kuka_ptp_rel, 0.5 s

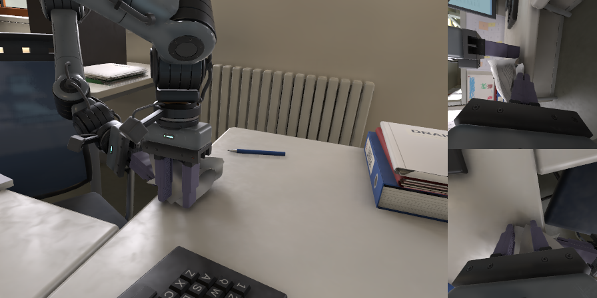R joints 40 14 -67 59 -64 -44 36, 457 -91 18, 2 -1 -100, -98 21 -2, 34. L joints -3 9 -57 61 28 17 110, 396 -19 8, 85 -46 -27, -24 13 -96, 2. Torso joints 530. Base. Camera 599 -557 291, -14 92 -36, 98 18 7

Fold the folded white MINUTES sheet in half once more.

R: PTP_REL {A1 -1.14, A2 -0.96, A3 0.73, A4 0.13, A5 0.54, A6 -1.58, A7 3.60}
R: GRIP(34.7)
L: PTP_REL {A1 0.80, A2 3.87, A3 -0.79, A4 2.26, A5 -3.41, A6 0.66, A7 0.88}
L: GRIP(0.0)
